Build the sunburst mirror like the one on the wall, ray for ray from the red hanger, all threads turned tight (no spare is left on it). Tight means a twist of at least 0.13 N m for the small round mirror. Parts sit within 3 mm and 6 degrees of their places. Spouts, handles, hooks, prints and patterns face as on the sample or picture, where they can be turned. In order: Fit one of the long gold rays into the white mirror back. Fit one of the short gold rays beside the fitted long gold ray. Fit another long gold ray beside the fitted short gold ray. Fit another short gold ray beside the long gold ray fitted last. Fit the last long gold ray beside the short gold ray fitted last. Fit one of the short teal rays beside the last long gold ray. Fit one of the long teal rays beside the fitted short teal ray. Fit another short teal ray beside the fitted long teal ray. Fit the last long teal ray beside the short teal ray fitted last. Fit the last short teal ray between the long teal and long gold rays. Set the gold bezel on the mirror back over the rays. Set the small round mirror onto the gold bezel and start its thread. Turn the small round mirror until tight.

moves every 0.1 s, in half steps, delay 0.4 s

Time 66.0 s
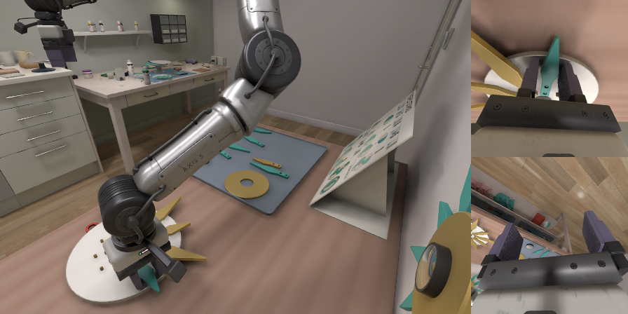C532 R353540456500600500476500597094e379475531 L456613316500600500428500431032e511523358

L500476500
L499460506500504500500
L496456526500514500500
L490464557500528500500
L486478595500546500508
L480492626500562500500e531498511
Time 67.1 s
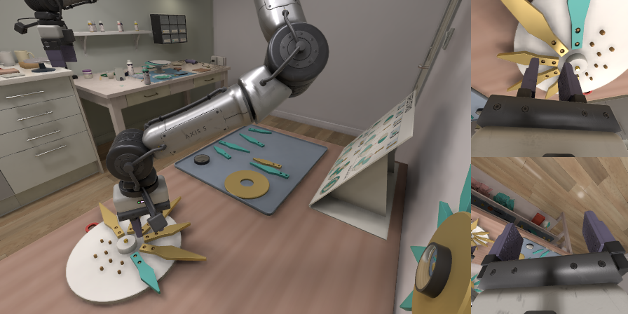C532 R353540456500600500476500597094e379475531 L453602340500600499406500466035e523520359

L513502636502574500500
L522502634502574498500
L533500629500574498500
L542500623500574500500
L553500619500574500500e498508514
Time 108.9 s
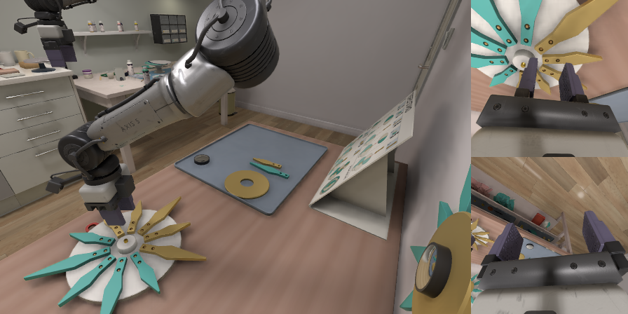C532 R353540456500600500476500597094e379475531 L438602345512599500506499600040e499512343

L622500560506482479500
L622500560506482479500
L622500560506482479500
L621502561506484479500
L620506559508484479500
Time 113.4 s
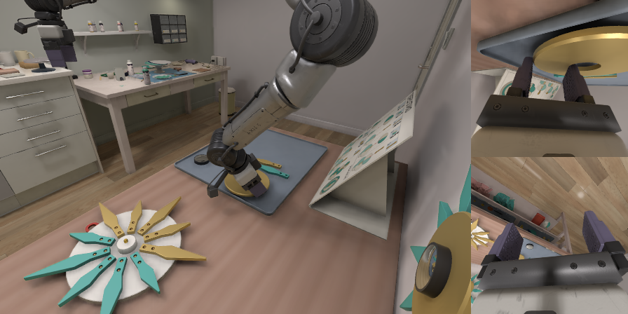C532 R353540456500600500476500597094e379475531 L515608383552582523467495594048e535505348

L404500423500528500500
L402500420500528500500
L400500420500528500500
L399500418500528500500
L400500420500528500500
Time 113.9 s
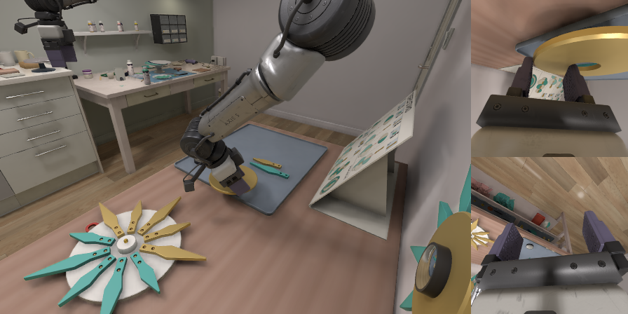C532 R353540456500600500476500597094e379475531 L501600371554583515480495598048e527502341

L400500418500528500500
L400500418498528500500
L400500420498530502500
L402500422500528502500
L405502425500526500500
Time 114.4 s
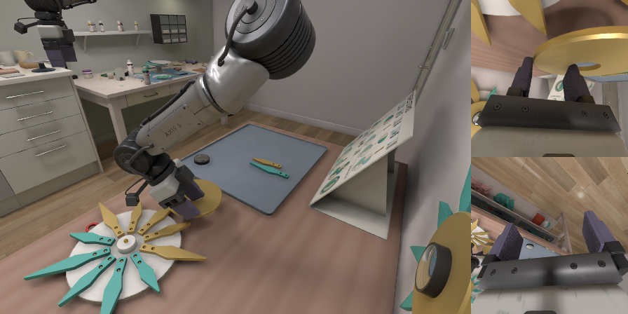C532 R353540456500600500476500597094e379475531 L474600349557582500507495600048e508508340

L421510438498522500500
L443516454498518502500
L470516475500510502500
L488512490500504502500
L496508497
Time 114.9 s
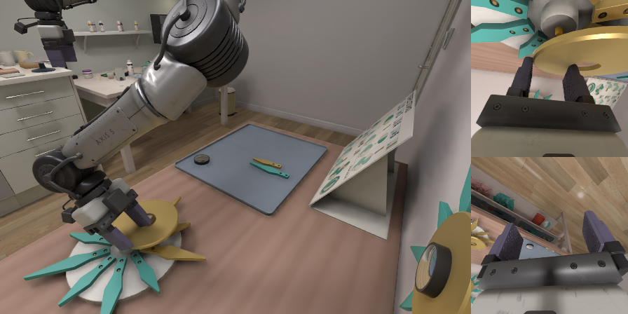C532 R353540456500600500476500597094e379475531 L447600327555582486532494594048e485512344

hold
hold
hold
L504502503
L503504505
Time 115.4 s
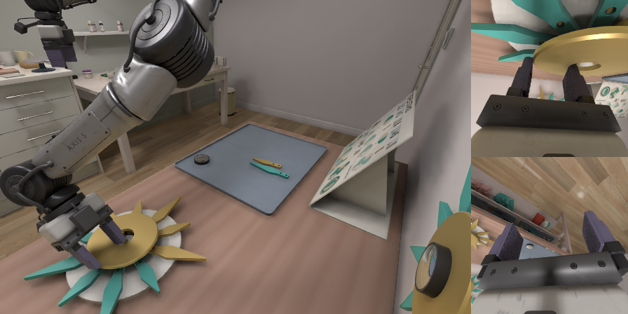C532 R353540456500600500476500597094e379475531 L438603320553582481540495591048e474513348

L502508502
L500510500
L500510500
L500510500
L500508500
L498506502
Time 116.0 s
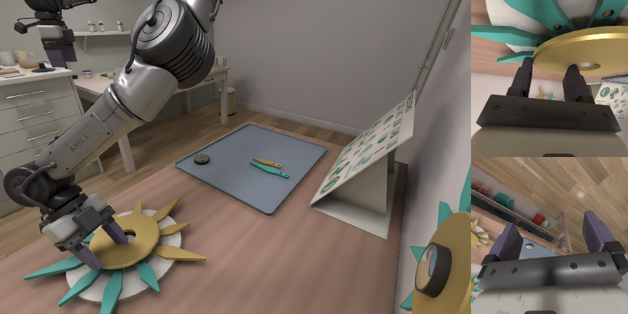C532 R353540456500600500476500597094e379475531 L439605320553582481540495591048e474514349

hold
L500500500
hold
hold
L500500500500500500510
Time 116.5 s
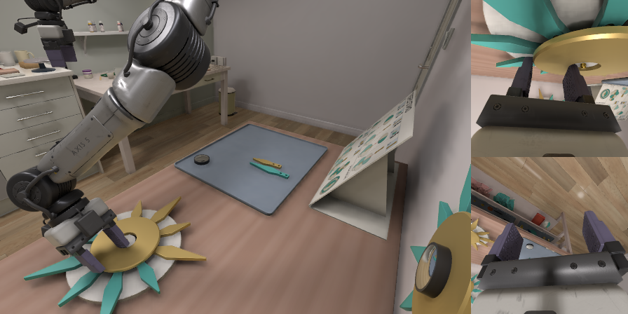C532 R353540456500600500476500597094e379475531 L439607321553582481540495591048e472515351

L500500500500500500508
hold
hold
L500498500
L500492500
L502484500
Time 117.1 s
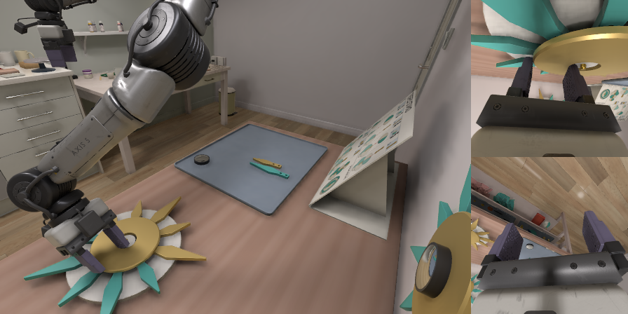C532 R353540456500600500476500597094e379475531 L439607320553582481540496591050e472515351

L503474505
L504470515502494502500
L511480542503484507500
L522496575504472511512
L532504607504462515500
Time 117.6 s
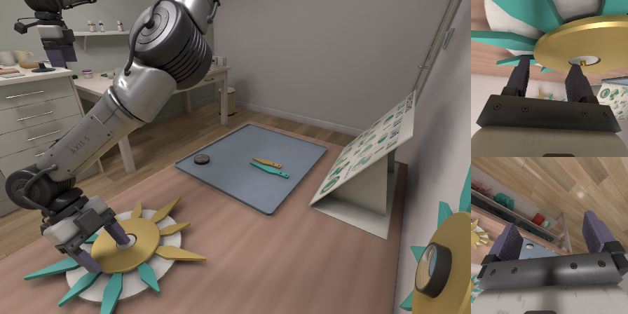C532 R353540456500600500476500597094e379475531 L439605321553582481540496591056e473514349

L537502626503454519500e578508497
L538502634503450521500
L538502634500448522500
L537504636498448522500
L536504634496448522500
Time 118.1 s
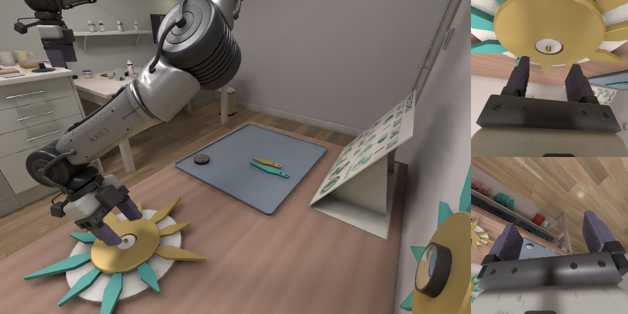C532 R353540456500600500476500597094e379475531 L443601336549587492522496597061e487514345

L536504634495450519500
L536502632493450519500
L536502630489448518500
L537502628487448518500
L535510628487450516500
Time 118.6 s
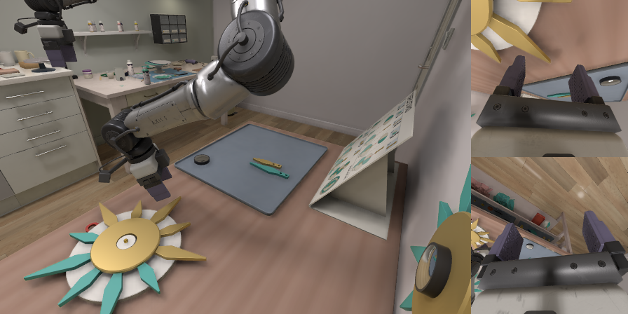C532 R353540456500600500476500597094e379475531 L453602373529595510476498597068e509518350

L536518624485452514500
L531526605486458512500
L523530577488468508500
L513524543493482505500
L505514517498492502500
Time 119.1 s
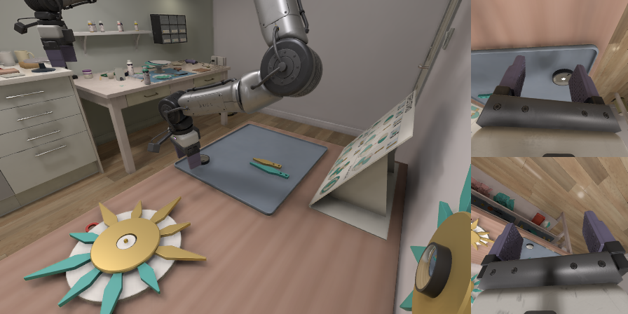C532 R353540456500600500476500597094e379475531 L463603408507599508434499575068e527526371

hold
hold
hold
L500504498
L503510496
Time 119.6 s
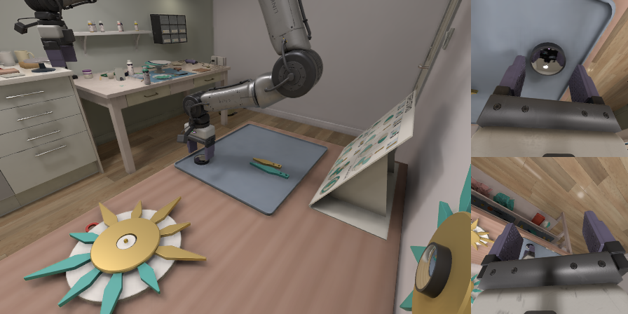C532 R353540456500600500476500597094e379475531 L468609427500600500417500556068e535530391

L503518496
L500522498
L500520502
L500514502
hold
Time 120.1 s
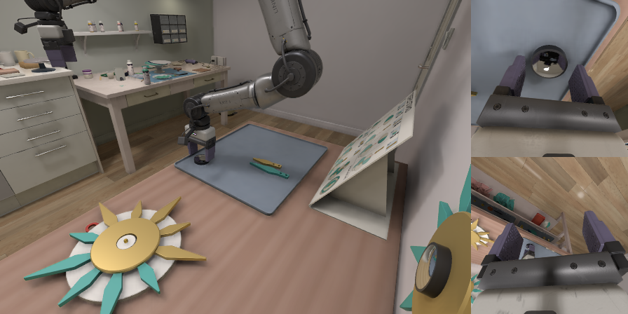C532 R353540456500600500476500597094e379475531 L469611426500600500417500556068e535530391

hold
L500500500500502500460
L500500500500502500460
L500500498500500500460
L500500500500500500460
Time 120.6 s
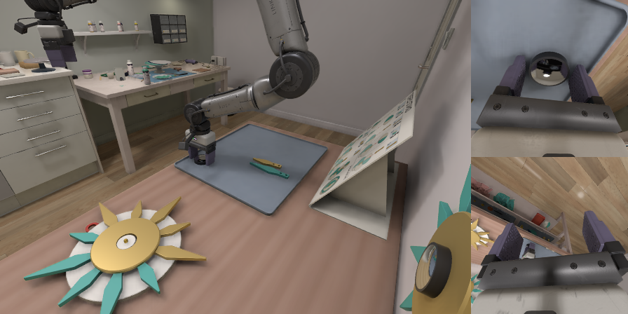C532 R353540456500600500476500597094e379475531 L469614426500600500417500555068e533531392

L500500500500500500460
L500500500500500500490
L500500500500500500490
L500500500500500500490
hold
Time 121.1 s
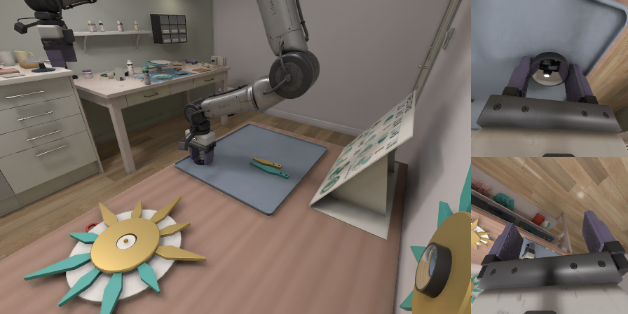C532 R353540456500600500476500597094e379475531 L469614426500600500417500556055e533531392

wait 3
L500494500
L500484500
L500468498500498500500
L497452491500496500500e513490484
L491446470500486500500e514488478
L483452444500472500500e512488476
L475468419500458500500
L467486395500446500500
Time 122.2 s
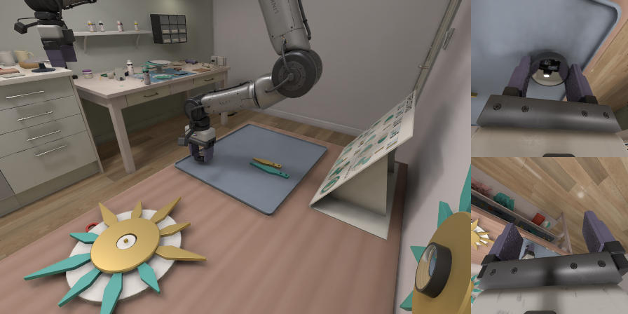C532 R353540456500600500476500597094e379475531 L469609426500600500417500555055e535530391

L463496382500440500500
L462500380498438500500
L462500380498438500500e478506486
L464500380500438500500e470508483
L462500378500438500500e464510486
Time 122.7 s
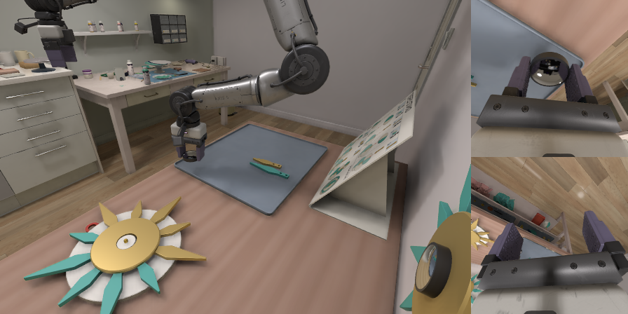C532 R353540456500600500476500597094e379475531 L462600405500600501402500522055e537527385

L462500380498438500500
L462500380498440500500
L464498380500440500500
L464498380500440500500
L465500386498442500500
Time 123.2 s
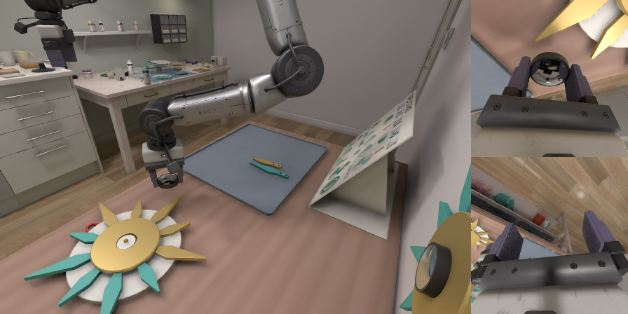C532 R353540456500600500476500597094e379475531 L452600372500600501407500463055e531529382

L471500408498452500500e442502474
L479500433498464500500
L488502461498480500500
L494502485
L499502496
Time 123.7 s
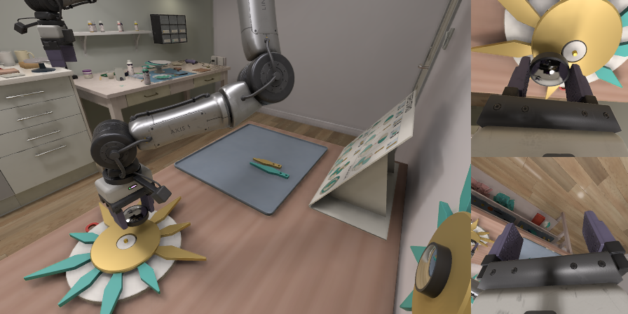C532 R353540456500600500476500597094e379475531 L442600340500600501441501419055e514533377

L500500498500500500500
hold
hold
L498506500
L498510500
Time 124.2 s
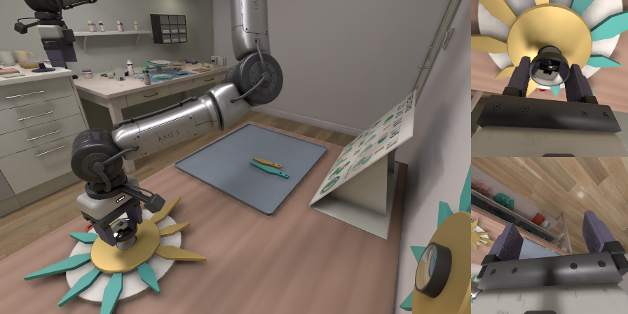C532 R353540456500600500476500597094e379475531 L440601332500600500452500412055e507533374

L498516500
L500520500
L500520500
L500518500
L500512500
L500508500
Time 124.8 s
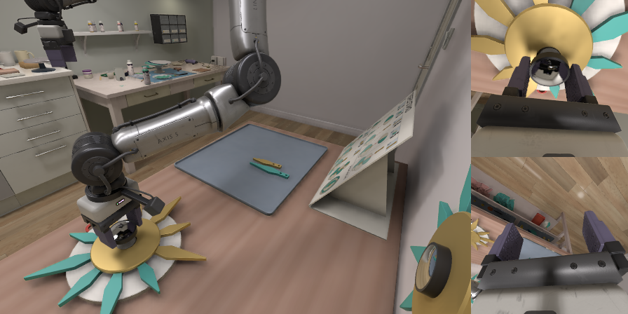C532 R353540456500600500476500597094e379475531 L440603332500600500453500412055e506533374

L500506500
L500506500
hold
hold
L500504500500516500500
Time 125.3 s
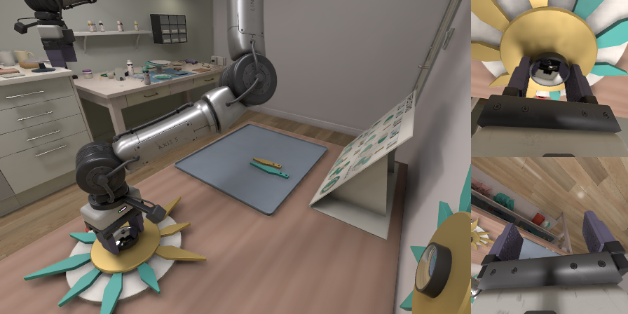C532 R353540456500600500476500597094e379475531 L440607332500600500452500412055e504533375

L500506500500536500500
L500506500500560500500
L498506500500582500500
L498506500500598500500e512476453
L498506500500604500500
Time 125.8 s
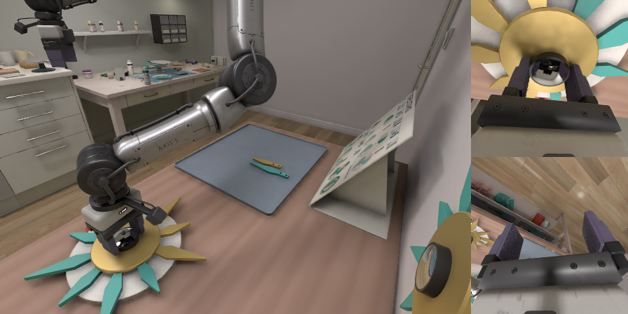C532 R353540456500600500476500597094e379475531 L440608332500600500448500414055e504533374

L498506500500608500500
L498506500500610500500
L498506500500610500500
L498506500500608500500
L498506500500610500500
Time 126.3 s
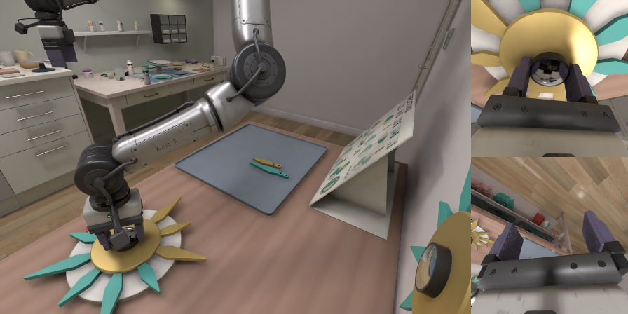C532 R353540456500600500476500597094e379475531 L440608332500600500403500475055e507528364

L498506500500610500500
L496506499500608500500
L496506499500608500500
L496506501500610502500
L496506501500610500500
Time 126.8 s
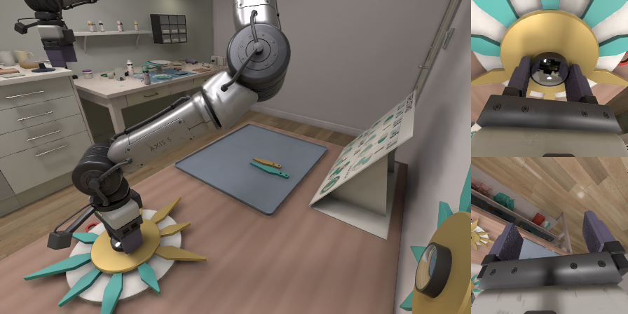C532 R353540456500600500476500597094e379475531 L440608332500600500428500570055e507520353

L496506501500610500500
L496506501500610502500
L498506502500608500500
L498506502500608500500
L498506502500610500500
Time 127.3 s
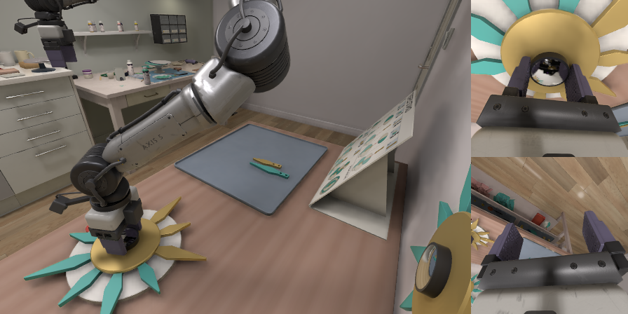C532 R353540456500600500476500597094e379475531 L440608332500600500522500597055e505514345

L498506502500610500500
L498506502500608500500
L498506502500610500500
L498506502500610500500
L498506502500610500500
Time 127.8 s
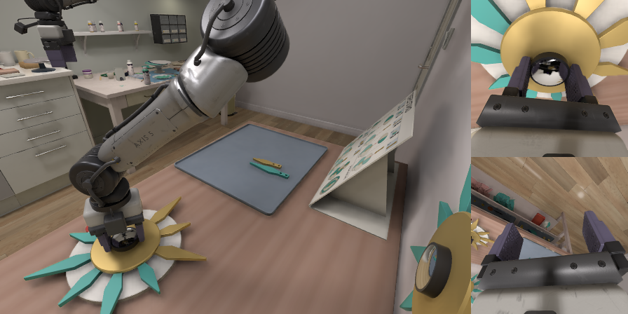C532 R353540456500600500476500597094e379475531 L440608332500600500595500532055e501508339

L500506502500610500500
L500506502500604500500
L500506502500574500500
L500506502500544500500
L500506502500532500500
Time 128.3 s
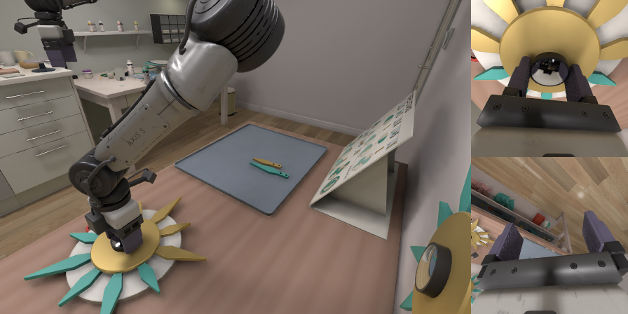C532 R353540456500600500476500597094e379475531 L440608332500600500576500435055e497504336

L500506502500528500500
L500506502500528500500
L500506502500528500500
L497506504500528500500e479488492
L497506504500528500500e454470482
